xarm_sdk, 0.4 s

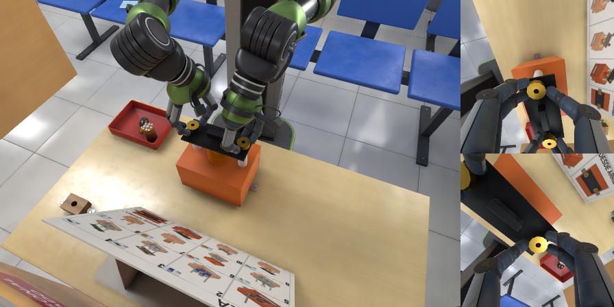R 500 -29 193, 3 -4 -100, 68 -73 5, 26, tips 0 -23 146, 12 21 147, -12 21 147. L 520 95 193, -4 2 -100, 90 -43 -5, 25, tips 0 22 145, 12 -20 147, -12 -20 147. Base. Camera 888 181 693, -54 -17 -82, -27 96 -2
right.set_servo_cartesian([500.1, -29.0, 193.1, 177.1, 0.1, 42.7])
right.set_gripper_position(178)
right.move_thumb(0.0, -22.6, 145.6)
right.move_index(11.5, 20.8, 146.9)
right.move_middle(-11.5, 21.2, 146.6)
left.set_servo_cartesian([519.7, 95.0, 192.6, -177.3, 0.0, 64.6])
left.set_gripper_position(171)
left.move_thumb(0.0, 22.4, 145.2)
left.move_index(11.5, -20.4, 146.7)
left.move_middle(-11.5, -19.7, 146.9)
base.move(0.0, 0.0, 0.0)

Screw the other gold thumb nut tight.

right.set_servo_cartesian([500.8, -28.9, 192.0, 177.2, -0.3, 16.2])
right.set_gripper_position(28)
right.move_thumb(0.0, -5.5, 139.4)
right.move_index(11.5, 6.8, 141.9)
right.move_middle(-11.5, 7.6, 142.7)
left.set_servo_cartesian([518.4, 94.8, 193.1, -176.8, -0.1, 38.0])
left.set_gripper_position(32)
left.move_thumb(0.0, -3.4, 134.4)
left.move_index(11.5, -0.2, 138.9)
left.move_middle(-11.5, 1.2, 139.0)
base.move(0.0, -0.1, 0.0)
